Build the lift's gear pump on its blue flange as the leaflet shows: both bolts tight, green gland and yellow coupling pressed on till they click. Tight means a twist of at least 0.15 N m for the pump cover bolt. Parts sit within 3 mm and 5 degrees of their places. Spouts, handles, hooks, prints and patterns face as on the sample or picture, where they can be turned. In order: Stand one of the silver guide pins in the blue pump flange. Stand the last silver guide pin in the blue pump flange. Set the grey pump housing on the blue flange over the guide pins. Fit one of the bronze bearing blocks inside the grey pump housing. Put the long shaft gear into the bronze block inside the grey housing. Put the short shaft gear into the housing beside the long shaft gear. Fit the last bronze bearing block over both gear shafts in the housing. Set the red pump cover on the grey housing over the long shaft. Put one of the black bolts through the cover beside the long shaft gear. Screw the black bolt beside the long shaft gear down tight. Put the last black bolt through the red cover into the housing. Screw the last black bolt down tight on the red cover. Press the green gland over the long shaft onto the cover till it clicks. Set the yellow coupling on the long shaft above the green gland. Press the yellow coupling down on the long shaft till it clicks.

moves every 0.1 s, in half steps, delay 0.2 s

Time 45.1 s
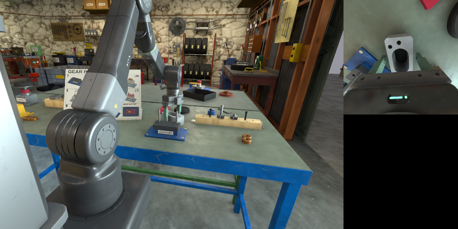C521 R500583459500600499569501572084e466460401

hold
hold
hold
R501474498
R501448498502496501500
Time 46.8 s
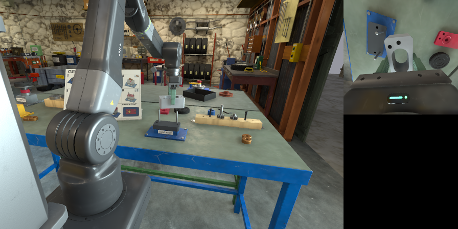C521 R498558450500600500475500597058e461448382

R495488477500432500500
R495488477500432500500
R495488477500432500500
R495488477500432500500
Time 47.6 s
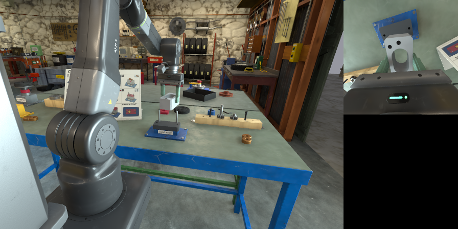C521 R497554441500600500404500528058e459444374

R495488477500430500500
R495488477500430500500
R495490477500432500500
R495488477500432500500
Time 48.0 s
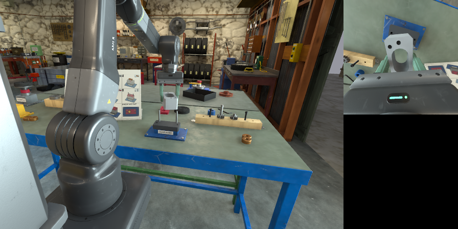C521 R496552436500600500403500477058e458443369

R497488478500432500500
R497488478500432500500
R495488477500430500500
R495490477500430500500
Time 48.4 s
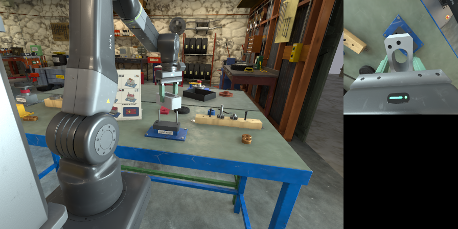C521 R495551432500600500426500433058e456442365

R497494478500434500500
R496502480500442500500
R496518486500460500500
R498530493500480500500
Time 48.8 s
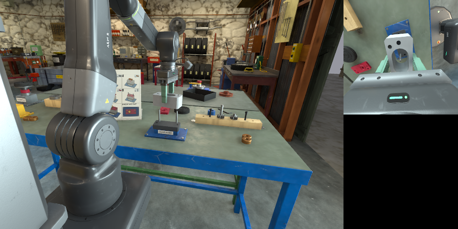C521 R494550428500600500467500406058e455440361

R499522497
R501506498500498500500
hold
hold
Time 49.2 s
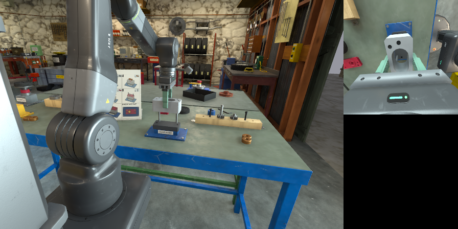C521 R494555426500600500481500402058e456441362

R497504501
R497512501
R498518499
R500522500
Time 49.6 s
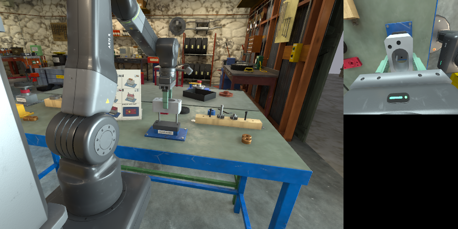C521 R494556426500600500481500402058e456441363

R499534497
R499546497
R501550498
R501546498
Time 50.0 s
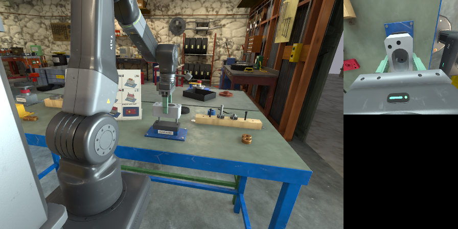C521 R494562427500600500481500402058e457442366

R499536497
R499526497
R499514497
hold
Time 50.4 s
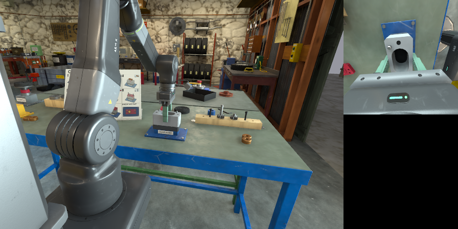C521 R494571426500600500481500402058e459444373

hold
R498504499
R498502499500500500514
R498500499
hold
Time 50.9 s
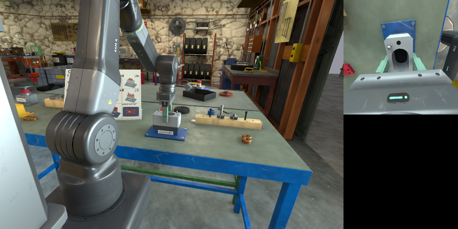C521 R494571426500600500481500402058e460444374

hold
R501498498
hold
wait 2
R498476499
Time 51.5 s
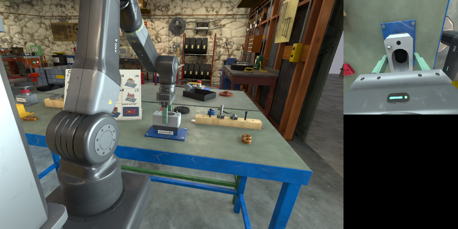C521 R494571426500600500481500402072e460444374

R500450500
R503424497500502500500
R514414496500508500500
R547434492500526500500
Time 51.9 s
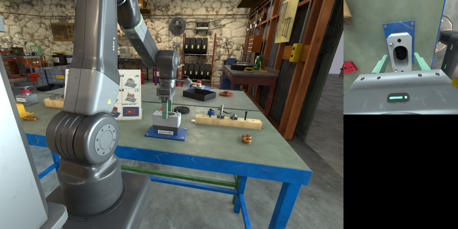C521 R494564427500600500481500402072e458443370

R579470489500546500497
R599504487500558500500
R604520485498560499500
R604526485498560499500
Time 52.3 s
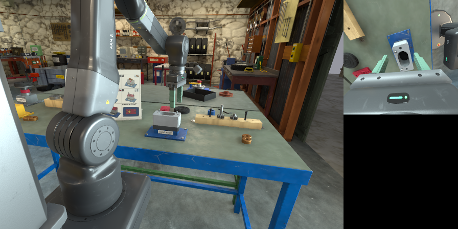C521 R506553425499600501458500409072e459441363

R602528484501560498497
R602528484501560498500
R602526484501560498500
R601526486501560498500
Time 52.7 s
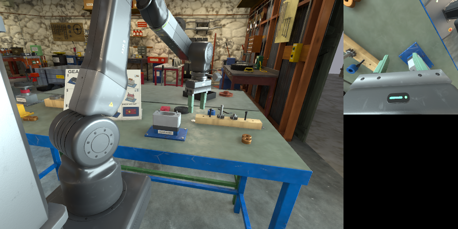C521 R528559422499600500423500437066e470445371

R601526486499560497497
R602526484498560499500
R602526484500560500500
R599526485501560498500
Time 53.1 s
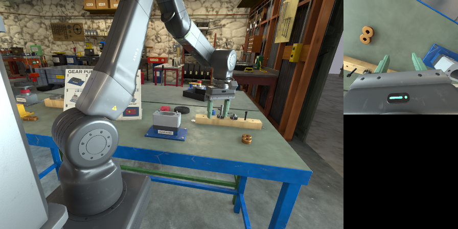C521 R550565419500600500403500477063e485452377

R597528485501558498497
R590532487500554500500
R580536488500548500500
R551538493501530498500
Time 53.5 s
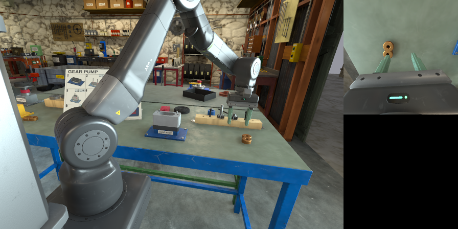C521 R572571416499600500402499520060e500461381

R520536496501514498500
R503520497
R499506497
hold
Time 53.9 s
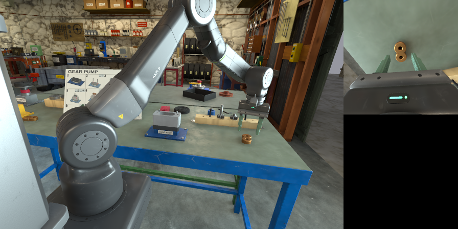C521 R582579415499600500408499539060e510469383

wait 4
R496498499
hold
hold
hold
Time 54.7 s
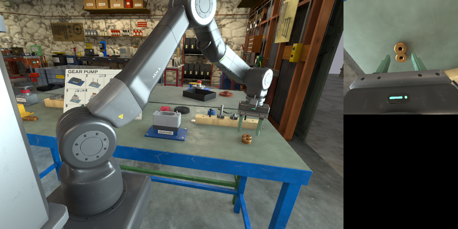C521 R582579415500600500408500539060e510470383

R498512499
R497526501
R497532501
R498526499
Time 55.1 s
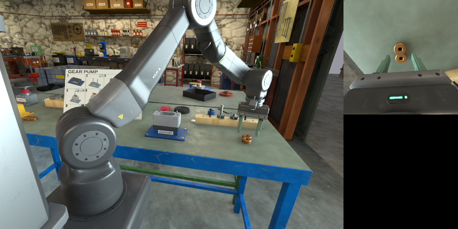C521 R581581415500600500408500539060e511470384

R499516497
hold
hold
R498496499500500500464
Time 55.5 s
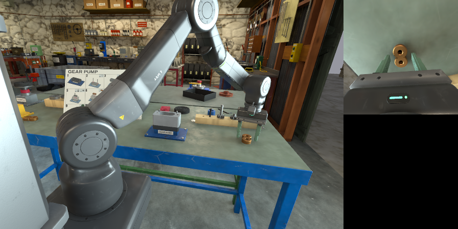C521 R582586415500600500408500539060e513473385

hold
hold
hold
hold
hold
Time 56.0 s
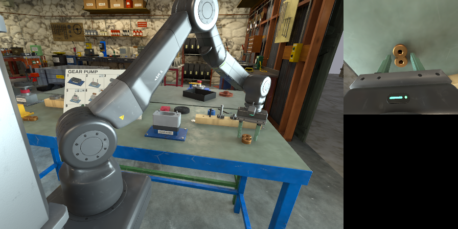C521 R582586415500600500408500539043e513473385

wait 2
R496474499
R490450499500504500500
R466432502501514498500
R439428506500526500500
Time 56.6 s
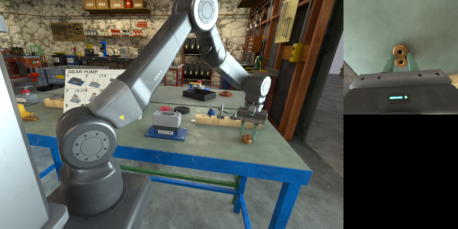C521 R581585415499600500408499539035e512472385

R415440511500536500500
R400458512500544500500
R391470512500546500500
R391470512499546502500
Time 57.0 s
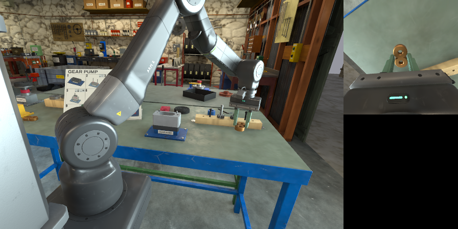C521 R570571417500600500416500554035e501462381

R393470512499548502500
R393470512500548500500
R393470512500546500500
R393470514502546501500
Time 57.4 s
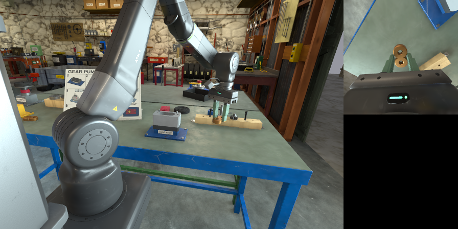C521 R548565419500600500440500580035e485452378

R393470514501548503500
R391470512499548502500
R393470512500548500500
R393472512500546500500
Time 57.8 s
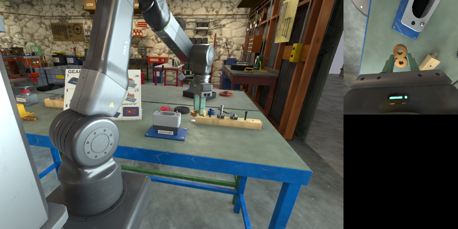C521 R525559423500600500471500596035e470445371

R397478513501544503500
R406488512501542503500
R439508508500528500500
R470524503500514500500
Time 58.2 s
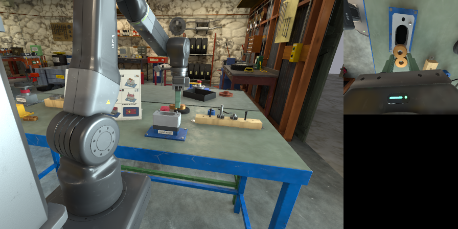C521 R502554425500600500504500600035e459441364

R491520501
hold
hold
hold
